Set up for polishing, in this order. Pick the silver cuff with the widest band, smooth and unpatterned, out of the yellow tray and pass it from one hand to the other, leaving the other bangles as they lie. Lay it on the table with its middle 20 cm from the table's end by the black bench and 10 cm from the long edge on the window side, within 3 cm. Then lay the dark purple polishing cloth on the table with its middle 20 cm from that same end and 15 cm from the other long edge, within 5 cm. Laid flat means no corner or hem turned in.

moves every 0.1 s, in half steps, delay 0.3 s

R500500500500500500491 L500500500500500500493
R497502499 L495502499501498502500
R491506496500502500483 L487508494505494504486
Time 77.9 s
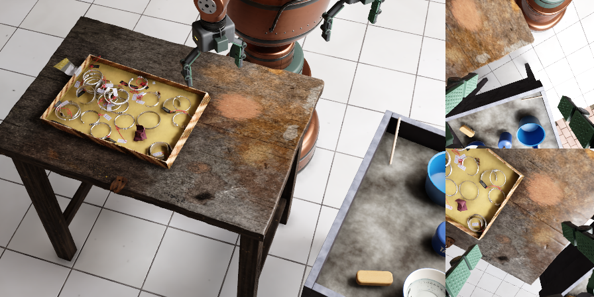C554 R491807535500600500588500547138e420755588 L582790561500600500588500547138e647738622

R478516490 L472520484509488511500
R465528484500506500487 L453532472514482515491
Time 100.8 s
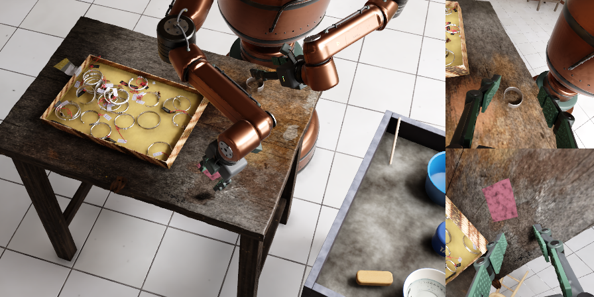C554 R490850482477594525559534427056e467786546 L530838572450557565580500561072e617792599

R501464497
R499480498
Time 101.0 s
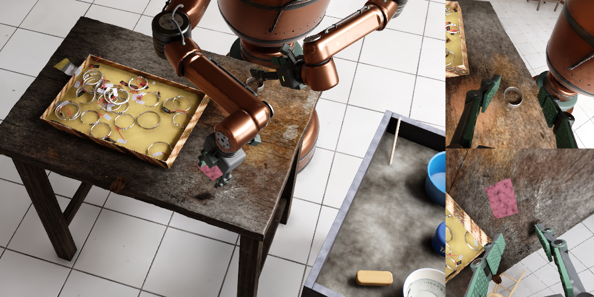C554 R490843481480595522560530426060e464783546 L530838572450557565580500561072e617792599

hold
R500496500
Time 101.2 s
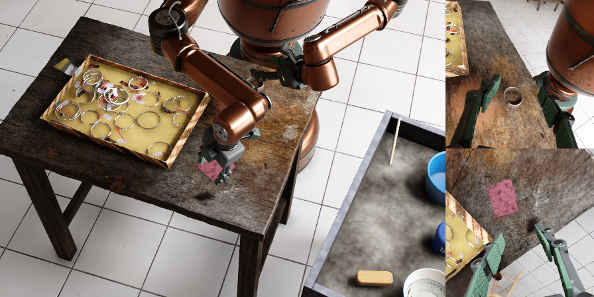C554 R490839481482596519561527425060e462781547 L530838572450557565580500561072e617792599

hold
hold
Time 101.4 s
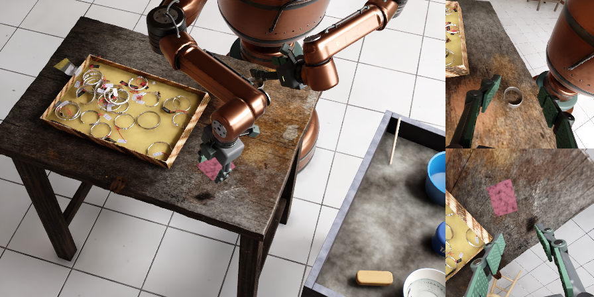C554 R490838480482597518561525425060e461780548 L530838572450557565580500561072e617792599

hold
hold
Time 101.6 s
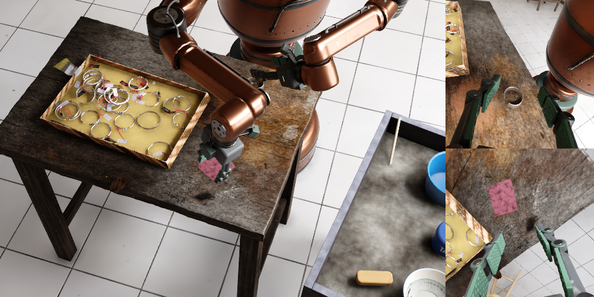C554 R490838480482597519561525425060e461780548 L530838572450557565580500561072e617792599

hold
hold
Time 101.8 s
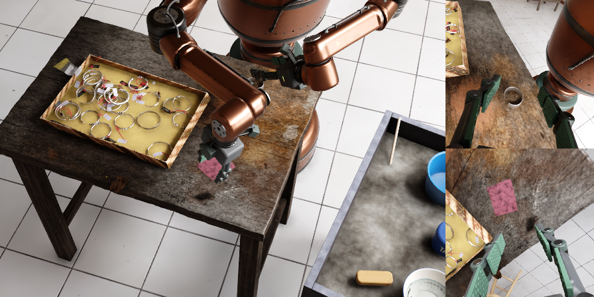C554 R490838480482597519561526425060e461780548 L530838572450557565580500561072e617792599

hold
hold
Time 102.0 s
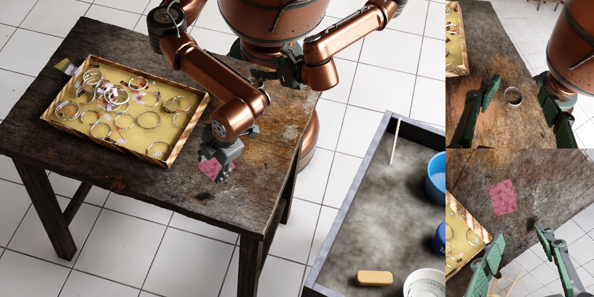C554 R490838480482597519561526425060e461780548 L530838572450557565580500561072e617792599

hold
hold
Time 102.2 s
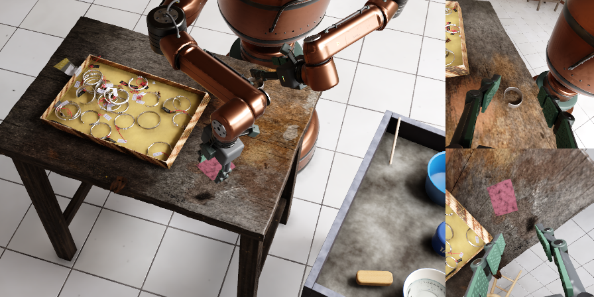C554 R490838480482597519561526425060e461780548 L530838572450557565580500561072e617792599

done
